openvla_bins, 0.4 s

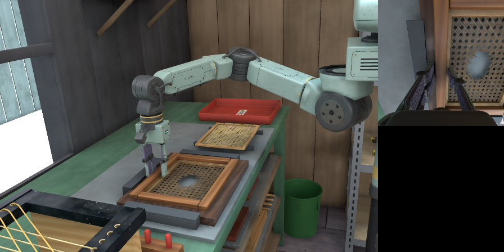R -93 128 1042, 7 94 33, 92 6 -39, 31. Base. Camera 505, -8 -94 -32

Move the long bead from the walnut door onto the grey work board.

128 128 128 128 128 128 0 128 128 128
